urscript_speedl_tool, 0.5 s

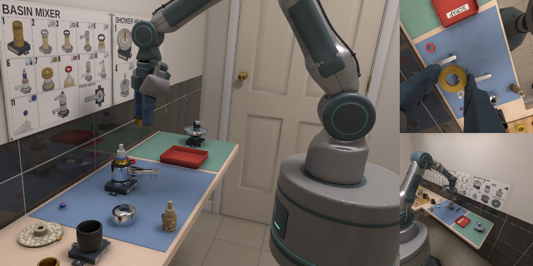R -140 269 949, 0 100 1, 54 1 -84, 50. Base. Camera 472, 2 30 95, 100 -7 0

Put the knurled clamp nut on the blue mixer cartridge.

speedl(in_tool([-0.143, 0.056, 0.090, 0.00, -0.01, 0.00]), a=5)
rq_move(128)
set_base([0.000, 0.000, 0.000])
